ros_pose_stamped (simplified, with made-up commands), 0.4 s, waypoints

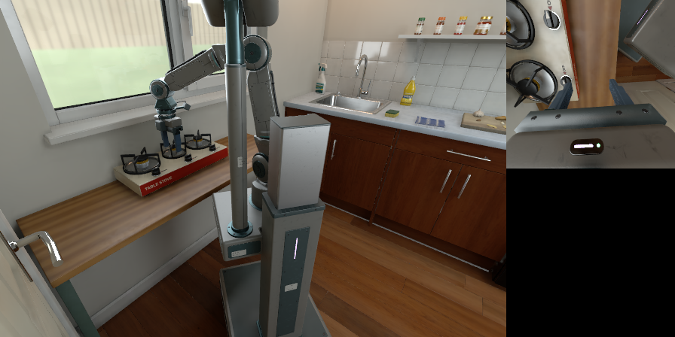R 248 353 213, 0 0 -100, -80 -60 0, 70. Base. Camera -701 273 605, 85 -23 -48, -26 -97 0
pose: {position: {x: 0.2479, y: 0.3528, z: 0.2126}, orientation: {x: -0.894, y: 0.448, z: 0.001, w: 0.002}}
gripper: {position: 0.0702}
base: {forward: 0.0000, left: 0.0000, turn_left: 0.000}

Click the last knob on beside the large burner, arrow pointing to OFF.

finished: true
